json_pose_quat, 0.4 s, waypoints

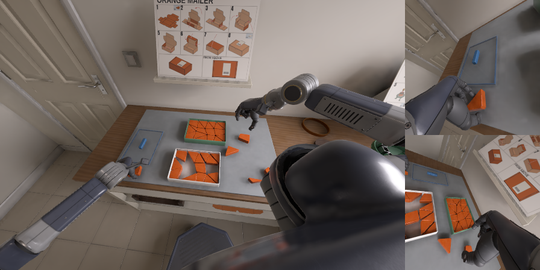R 381 -379 264, 0 1 -100, 98 17 0, 36, tips 15 11 124, 15 82 125, 6 44 74, -10 40 66, -22 39 60. L 513 131 40, 0 0 -100, -100 -1 0, 25, tips 15 -18 124, 15 -74 125, 6 -43 74, -10 -40 66, -21 -39 59. Base. Head -27 50. Camera 101 -36 669, 57 -29 -77, -46 -89 0
{"right": {"position": [0.381, -0.379, 0.264], "rotation": [0.002, -0.643, -0.766, -0.002], "gripper": 0.036, "thumb": [0.015, 0.011, 0.124], "index": [0.015, 0.082, 0.125], "middle": [0.006, 0.044, 0.074], "ring": [-0.010, 0.040, 0.066], "little": [-0.022, 0.039, 0.060]}, "left": {"position": [0.513, 0.131, 0.040], "rotation": [0.000, 0.710, -0.704, -0.001], "gripper": 0.025, "thumb": [0.015, -0.018, 0.124], "index": [0.015, -0.074, 0.125], "middle": [0.006, -0.043, 0.074], "ring": [-0.010, -0.040, 0.066], "little": [-0.021, -0.039, 0.059]}, "base": [0.000, 0.000, 0.000], "head": [-0.476, 0.872]}

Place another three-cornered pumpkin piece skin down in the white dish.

{"right": {"thumb": [0.014, 0.011, 0.124], "index": [0.015, 0.081, 0.125], "little": [-0.021, 0.039, 0.059]}, "left": {"gripper": 0.016, "thumb": [0.015, -0.024, 0.124], "index": [0.015, -0.066, 0.126], "ring": [-0.010, -0.040, 0.065], "little": [-0.021, -0.039, 0.060]}}
